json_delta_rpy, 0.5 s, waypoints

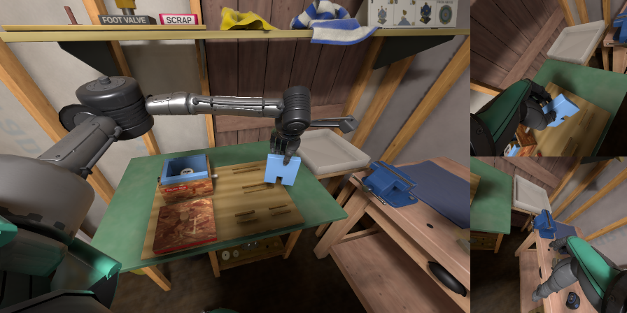R 397 -417 274, 0 0 -100, 100 0 0, 96, tips 15 -12 123, 21 106 124, 4 106 125, -13 107 122, -28 104 102. L 498 25 266, 0 0 -100, -100 -10 0, 14, tips 16 -33 124, 21 -63 125, 4 -62 125, -12 -61 122, -27 -61 110. Base. Camera 91 31 573, 73 29 -62, 36 -93 -1

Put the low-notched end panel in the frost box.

{"right": {"position": {"x": 0.1, "y": 0.3, "z": 0.4}}, "left": {"position": {"x": 7.9, "y": 160.4, "z": -2.6}, "rotation": {"roll": -0.5, "pitch": 0.5, "yaw": -33.2}, "grip": 0.00, "thumb": {"thumb_x": -1.4, "thumb_y": -16.9, "thumb_z": -5.8}, "index": {"index_x": -0.3, "index_y": 10.3, "index_z": -2.7}, "middle": {"middle_x": 0.1, "middle_y": 5.1, "middle_z": -2.2}, "ring": {"ring_x": 0.3, "ring_y": 3.2, "ring_z": -1.0}, "little": {"little_x": -0.1, "little_y": 0.1, "little_z": 0.0}}, "base": {"forward": 0.0, "left": 0.1, "turn_left": 0.0}}
